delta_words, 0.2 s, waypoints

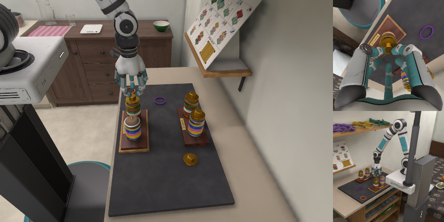R -119 448 612, 0 100 0, 99 0 -12, 36, tips 0 -26 146, 24 -8 146, 15 21 147, -15 21 147, -24 -8 147. Base. Camera 1464, 2 67 74, 100 -3 0

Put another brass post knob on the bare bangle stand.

R right 25 up 14 near 22 ccw 8 close 1t500500500i500500500m500500500r501500500l499500500 B500500500
